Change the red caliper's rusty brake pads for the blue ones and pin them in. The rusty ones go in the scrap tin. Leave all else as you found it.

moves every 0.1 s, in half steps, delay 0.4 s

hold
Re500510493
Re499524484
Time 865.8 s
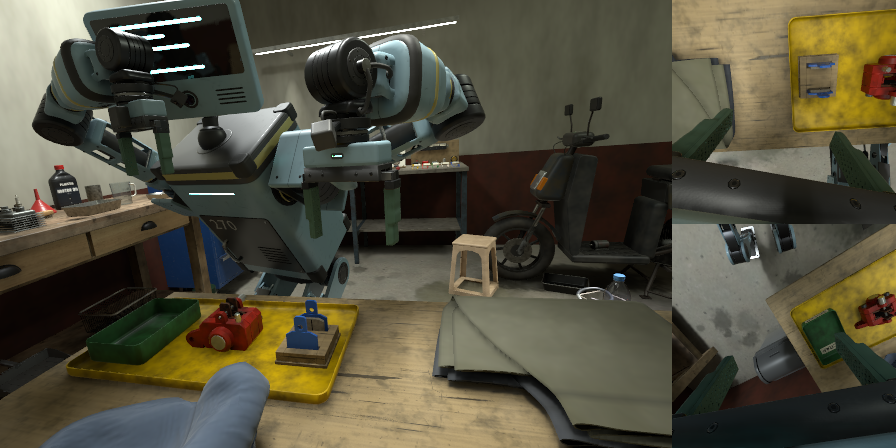C512 R407508417500600500586500449110e343475455 L502536365500600500414500551110e556490420

Re500532478
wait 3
B500501501
B498505507
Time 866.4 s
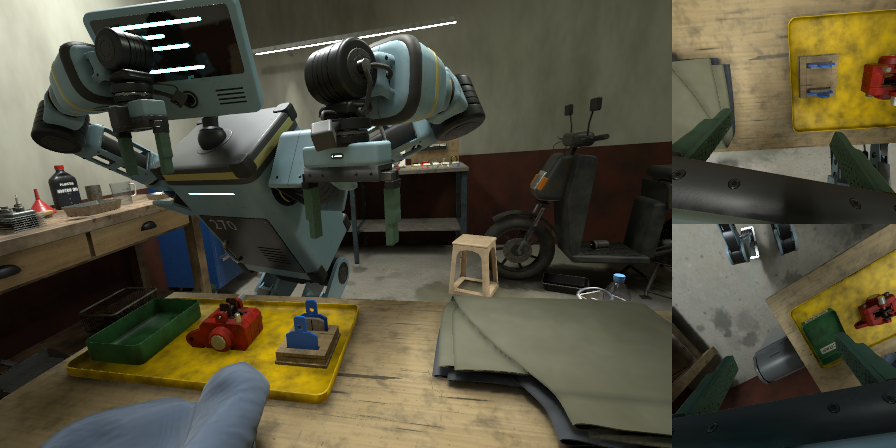C512 R407508417501600500586500449110e343479452 L502536365500600500414500551110e556490420

B495510516
B493517525
B490522533
B488527540
B487530545
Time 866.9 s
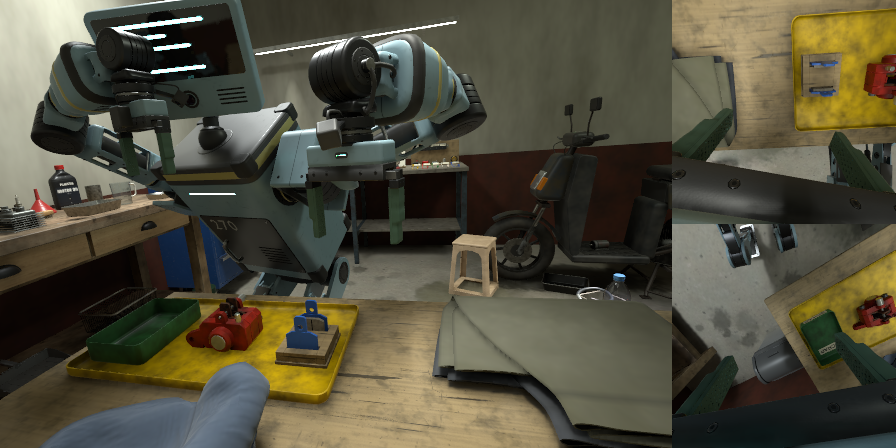C512 R409508417501600500587499450110e344480450 L505535365500600500413500550110e557490420

B485532549
B484533551
B484534551
B485533549
B487530546
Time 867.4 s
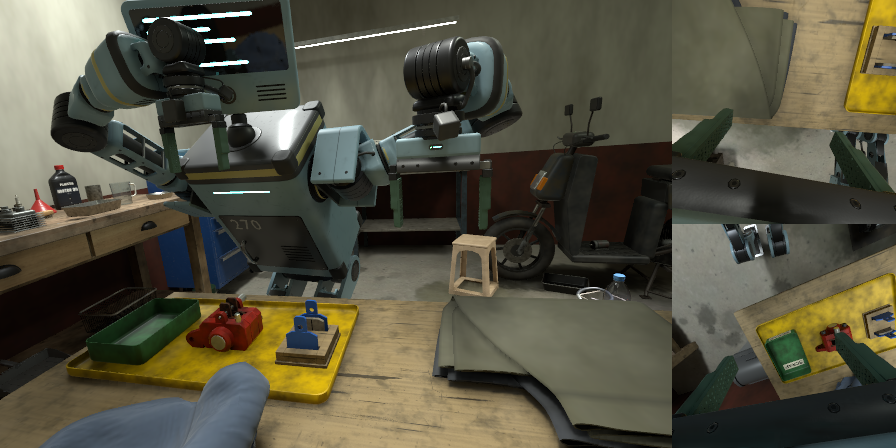C512 R437508412501600500593500463110e366480437 L540536375500600500407500537110e581490435

B488527541
B490523535
B492518527
B495512519
B497506509
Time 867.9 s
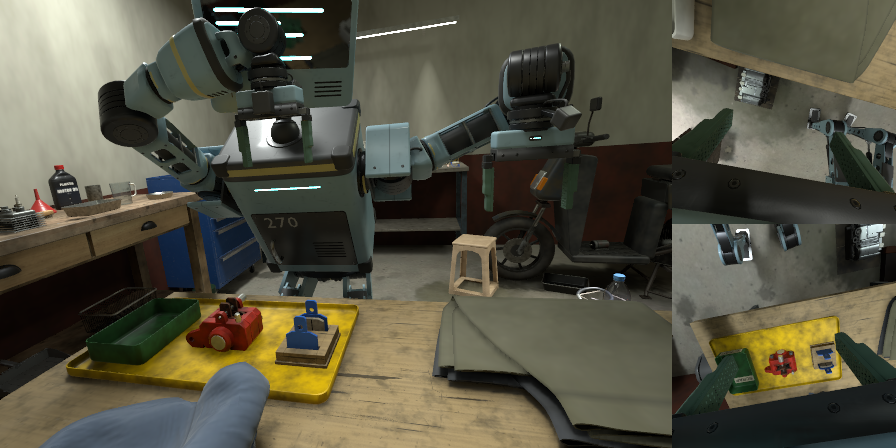C512 R474508411500600500598500481110e399480422 L582536394499600500402499519110e611490462

hold
hold
hold
hold
hold
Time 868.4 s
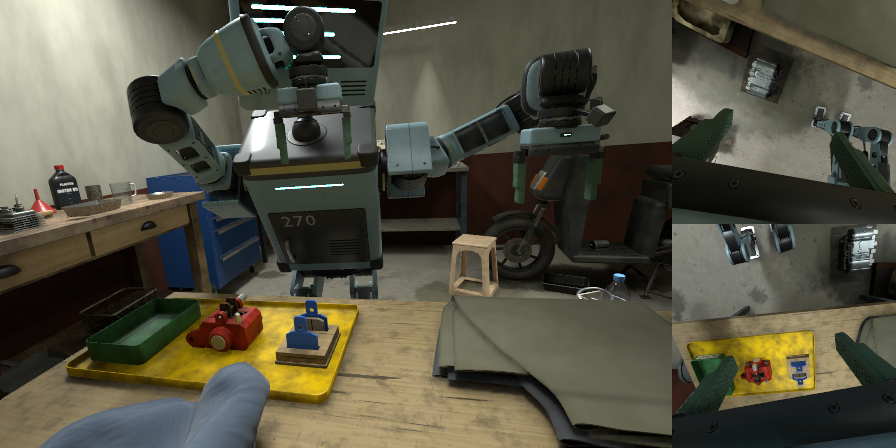C512 R489508413500600500599500489110e416480418 L597536404499600500401499511110e623490477

hold
R499500498500502500486 L498502497499500503460
R494506495500514500500 L483510482497500517460
R488512486500530500500 L466520465494500533460
R483518478500544500500 L440524447491500554460
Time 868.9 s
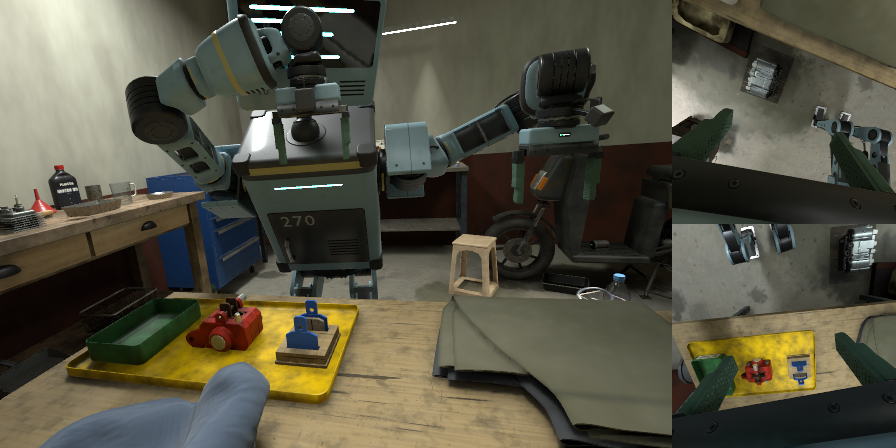C512 R488508413500600500599500489110e416480418 L597536404500600500401500511110e623490476

R478522474500554500500 L417520435487498569460
R476526473500562500500 L402504434486494575468
R474528472500566500500e472498505 L395486441485492571500
R473528470500568500500e471496508 L389478450484490562500
R473526470500568500500e473498506 L390476459485488549500
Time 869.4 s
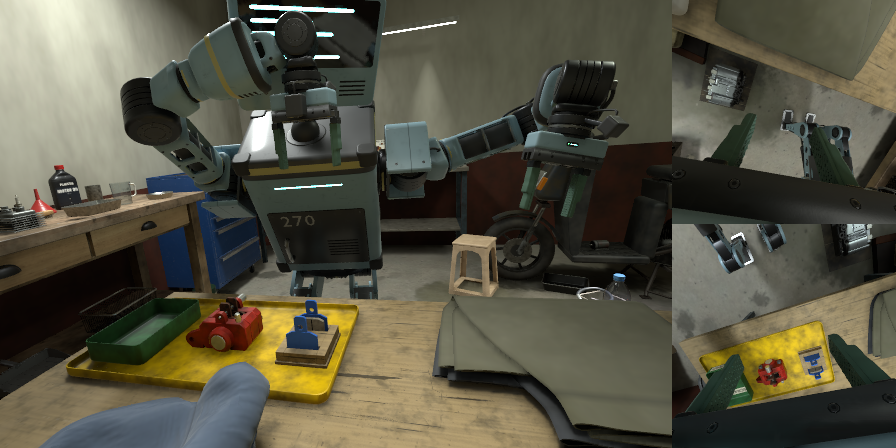C512 R485511410500600500593500463096e413480418 L587540395468595495406469512055e626498472

R471528469500570500500e475500505 L390482471486486536500
R473528468498570501500 L390490481485484525500
R473528470498568501500 L392500491486486512500
R474528472499568498500 L394506497486488505500
R473528470499566498500 L399514504486488497500e486562444
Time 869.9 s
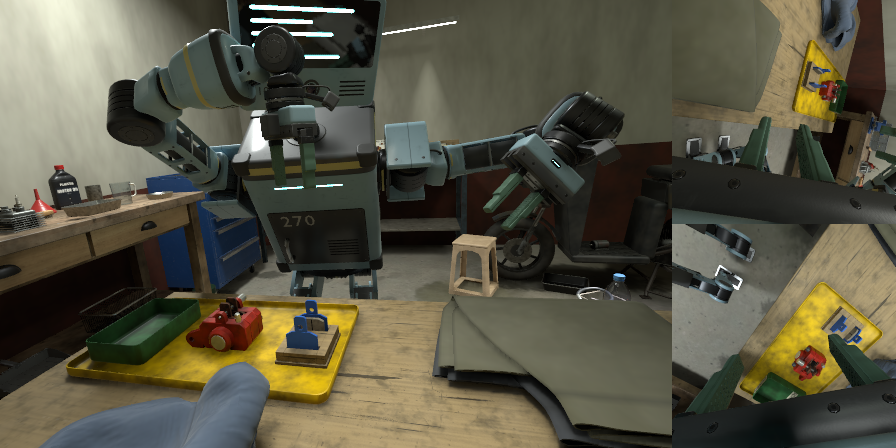C512 R478519402500600500553500415096e406480419 L558536381424561478435425513030e628512464

R474526469500564500500 L402516509486488490500e472562427
R474526469500566500500 L400518513486490483500e456568404
R473528470498568501500 L403522513485490479500
R473528470498570501500e489498505 L404524515484490472500
R474526469500568500500e489498505 L405522517484490470500
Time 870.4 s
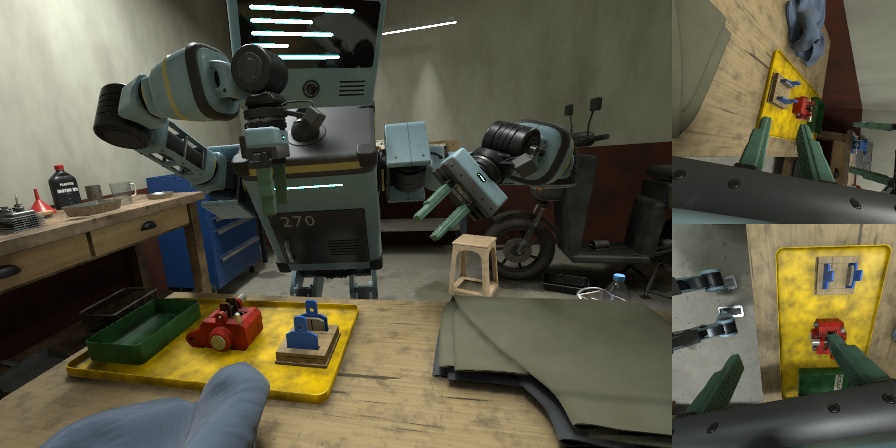C512 R471527393500600500490500400096e400481420 L529538380424553462438423515030e626525454

R474526469499568498500e489502502 L406520518484490465500
R473528470500568500500e489502502 L405520521480492460500
R473528470500568500500e491504501 L406516523479494459500
R473528470498568501500e494502502 L406510525480496456500e327448410
R473530470498568501500 L404504526481496457500e330406432
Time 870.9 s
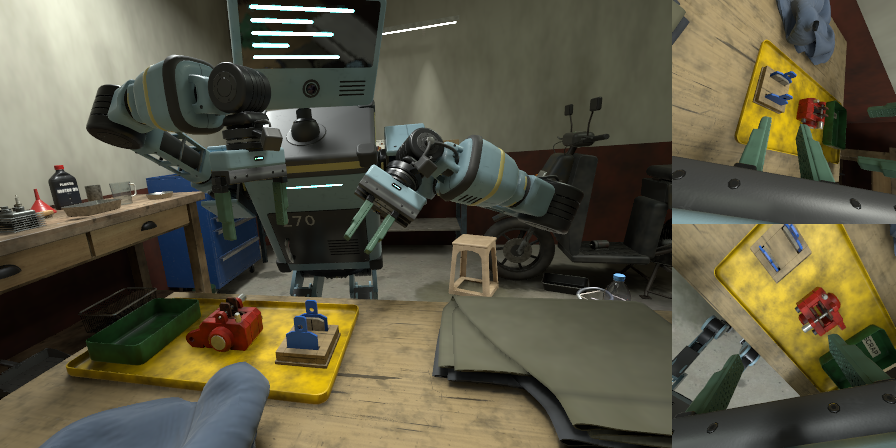C512 R463535384500600500427500432096e396482421 L499544385445564447418446519030e598542415

R474532472499566498500 L403500525480498460500e343380457
R476538475499558498500 L405500521481500469500e357384486
R480540477500550500500 L408500514484502477500e376394507
R486542483500540500500 L430520500489502488500e421422512
R492546488498528501500 L460540484494502495500e459454511
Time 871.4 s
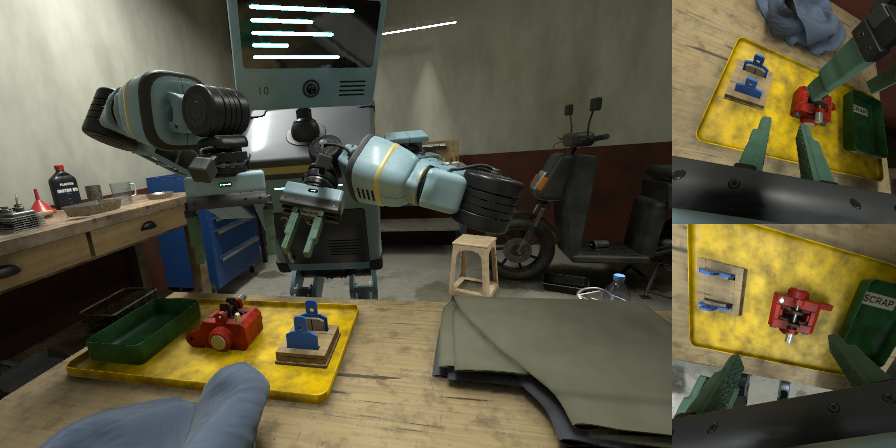C512 R456542376500600500401500484096e395482421 L475547391472569433404482522030e562530394

R495544493498516501500 L483548478e485486503
R501534497 L492542481
R500522500 L497526488
R500508500
hold
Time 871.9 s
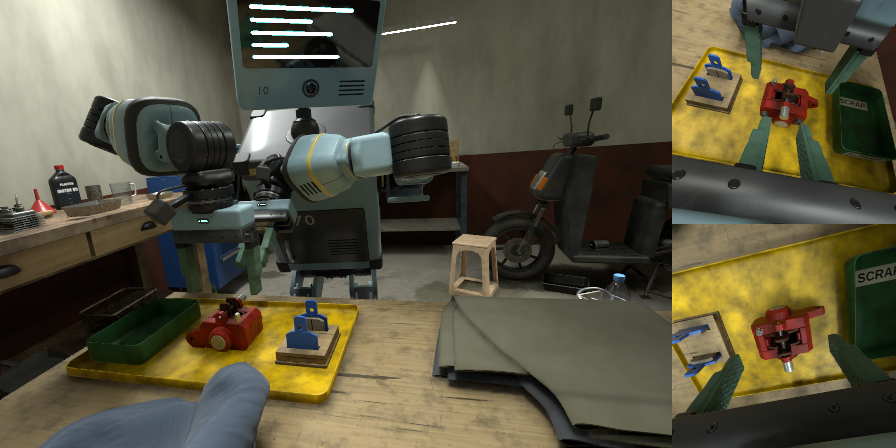C512 R452554371500600500403500523096e394486420 L457552390482564425403501523030e534506394

hold
R502512503 L496508491
R505526507 L494518480
R503534505 L495522475
R501536502 L495522475
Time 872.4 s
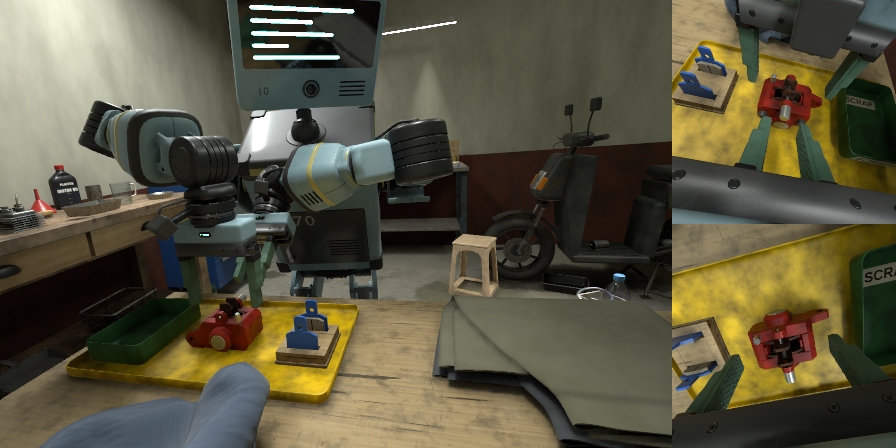C512 R452558371500600500403500524096e394488419 L456557388482564425403500524030e534508394

R501536502 L494520477
R498530501 L495516479
R500518500 L497510488
R500506500
hold
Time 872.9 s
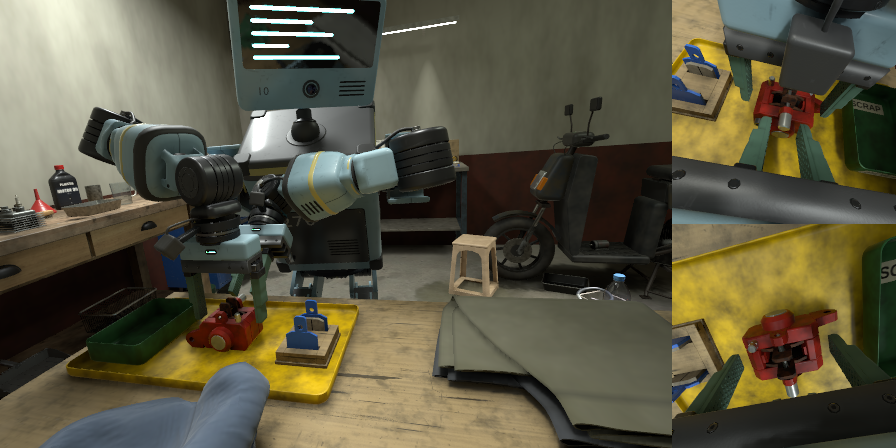C512 R453566372500600500403500524096e394491417 L455562383482564426403500524030e534511394

R500498500500500500460 L501498502500500500470
R500498500500500500460
R500500500500500500460 L500500500
R500500500500500500460
R500500500500500500490
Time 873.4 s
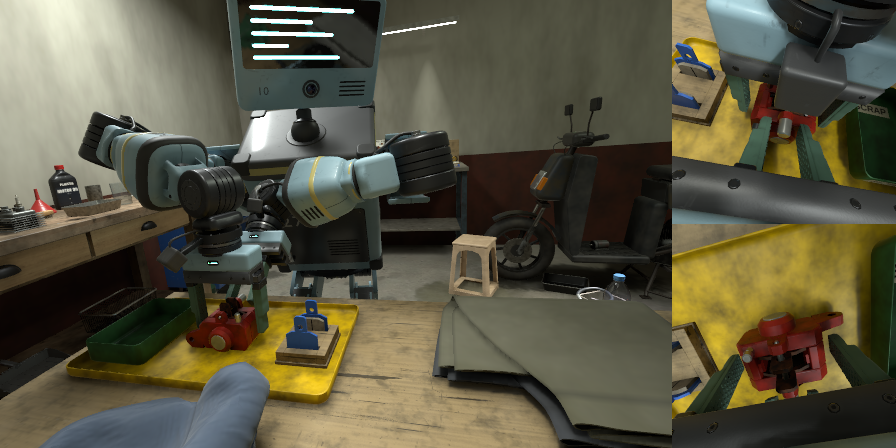C512 R453569372500600500403500524096e394493417 L454564381482564425403500524030e535513393

R500500500500500500490 L503500508e498494501
R500500500500500500490 L505500518e500492500
L506500527
L507500532
L506500537
L507500539
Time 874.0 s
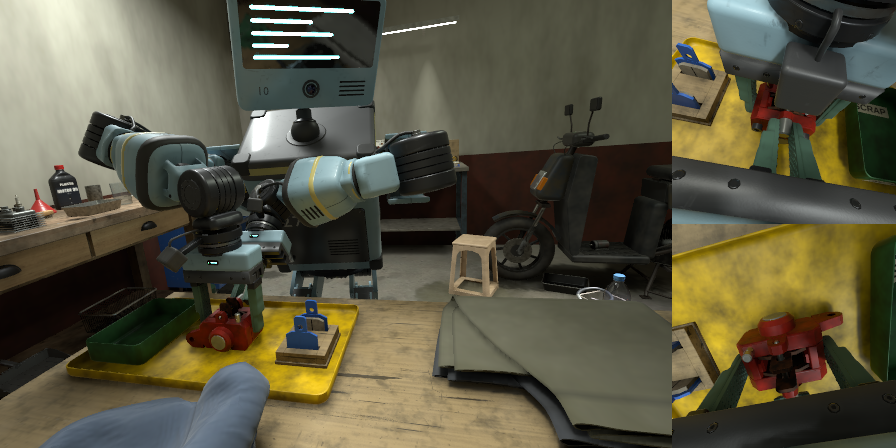C512 R453569372500600500403500524080e394493417 L454563381482564425403500524013e535512394

L507500539
L507500539
L507500539
L506500534
L503500515e494496502
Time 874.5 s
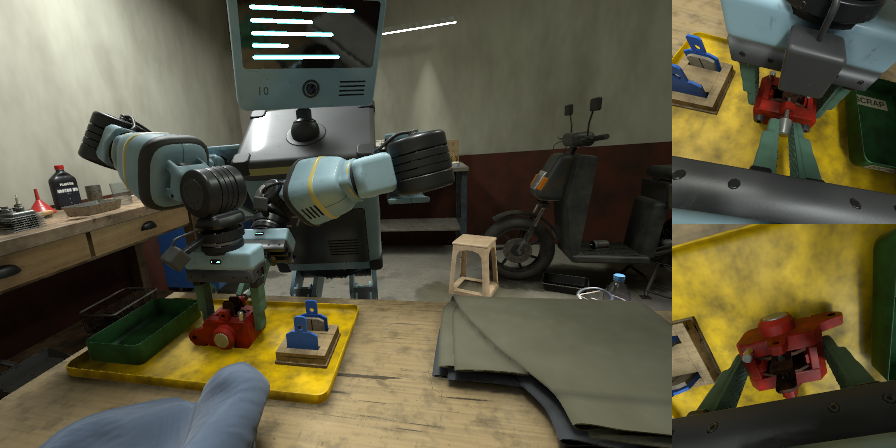C512 R453569373500600501403500523080e394493417 L456563385482563425403500524013e534512394

R498500497498500501514 L501500504e500492500
hold
hold
hold
R501496502
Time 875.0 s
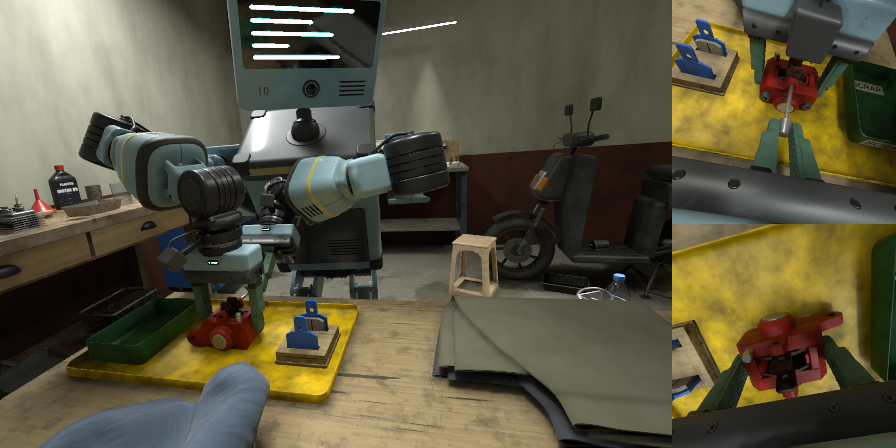C512 R453569373500600501403500524080e394493417 L457563393482564426403500524013e532512394

R502482503
R502468506
R503462508
R503466508
R501480504
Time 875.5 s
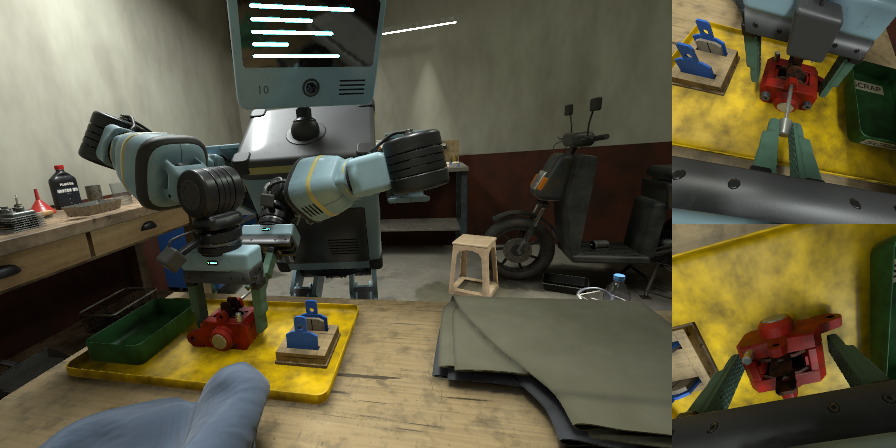C512 R453568372500600500403500524094e394492417 L457563393482564426403500524013e532512394

hold
hold
R500500500500500500460
R500500500500500500460
R500498500500500500460
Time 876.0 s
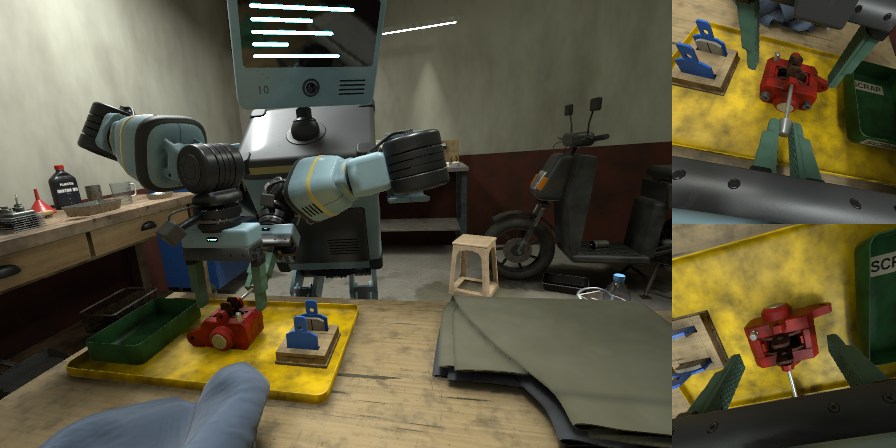C512 R453560374500600500403500524094e393489419 L457563393482564426403500524013e532512394

R500500500500500500460
R500500500500500500462
hold
hold
hold
hold
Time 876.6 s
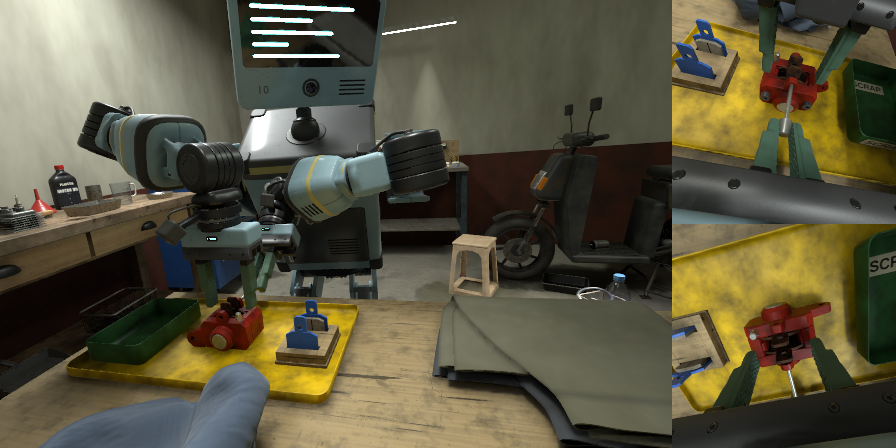C512 R453560374500600500403500524051e393488419 L457563393482564426403500524013e532512394

hold
R501500502
R502500503500500500472
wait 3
R500496500
R500478500
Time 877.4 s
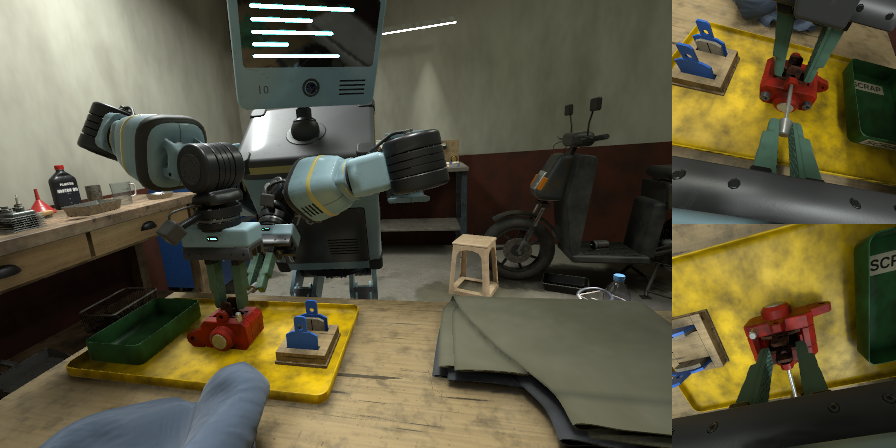C512 R453560374500600500403500524020e393488419 L457563393482564426403500524013e532512394

R500456500
R500440500
R496434501
R474440498494500502500e477484520
R449456496488500503500e454496524
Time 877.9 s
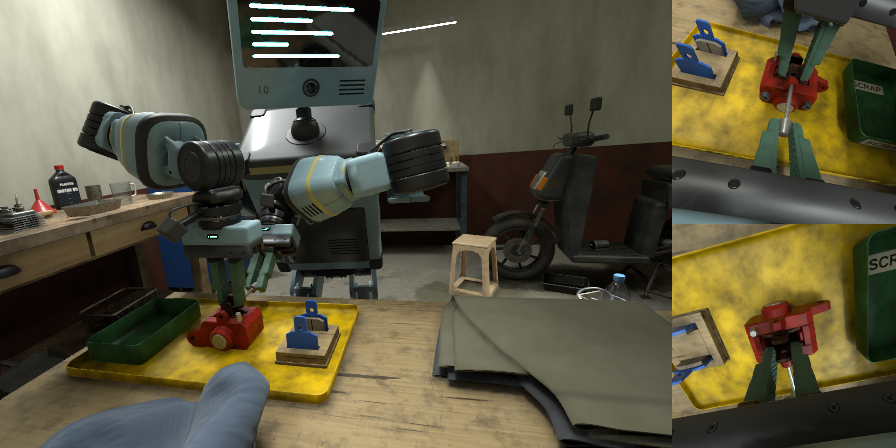C512 R453558374500600500403500524017e393488419 L457563393482564426403500524013e532512394

R422480495481500504500e427514531
R410502496475500505500e413530535
R417518499470500509500e418534536
R432520500465500509500e434524538
R449522503465500509500e443524537
